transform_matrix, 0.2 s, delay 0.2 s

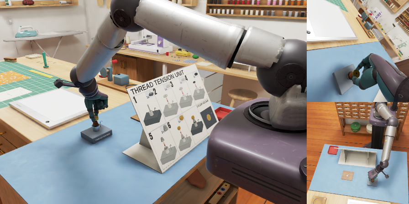R 725 -1 94, -1 0 -100, 56 -83 0, 11, tips 15 28 124, 15 64 125, 7 44 67, -10 40 60, -21 40 54. Base. Camera -49 541 546, 60 -70 -39, -76 -65 -1
matrix: 0.826 0.564 -0.008 0.725 0.564 -0.826 -0.001 -0.001 -0.007 -0.004 -1.000 0.094; gripper: 0.011; thumb: 0.015 0.028 0.124; index: 0.015 0.064 0.125; middle: 0.007 0.044 0.067; ring: -0.010 0.040 0.060; little: -0.021 0.040 0.054
base: 0.000 0.000 0.000

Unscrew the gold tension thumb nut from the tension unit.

matrix: 0.065 0.998 -0.007 0.724 0.998 -0.065 -0.005 0.002 -0.005 -0.007 -1.000 0.093; gripper: 0.000; thumb: 0.016 0.042 0.120; index: 0.018 0.049 0.120; middle: 0.007 0.044 0.064; ring: -0.010 0.041 0.057; little: -0.021 0.040 0.052
